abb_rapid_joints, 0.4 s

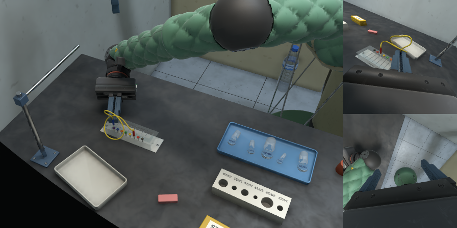R joints 98 30 -85 92 -83 98 -117, 820 -55 233, 0 0 -100, 0 -100 0, 110. L joints 107 19 -136 91 62 -116 -35, 863 277 65, 18 96 -21, 98 -18 0, 4. Torso joints 549. Camera 826 968 802, -12 -67 -73, -99 17 0
T_ROB_R: MoveAbsJ [98.3,29.8,-85.3,92.3,-82.9,98.3,-116.7], vmax, fine, tool0;
T_ROB_R: g_MoveTo 110.0;
T_ROB_L: MoveAbsJ [106.6,19.1,-136.0,90.6,62.5,-115.7,-35.1], vmax, fine, tool0;
T_ROB_L: g_MoveTo 4.3;
Set_torso [548.5];

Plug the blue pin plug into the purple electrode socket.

T_ROB_L: MoveAbsJ [106.5,18.9,-136.0,90.5,62.4,-115.8,-35.0], vmax, fine, tool0;
T_ROB_L: g_MoveTo 0.6;
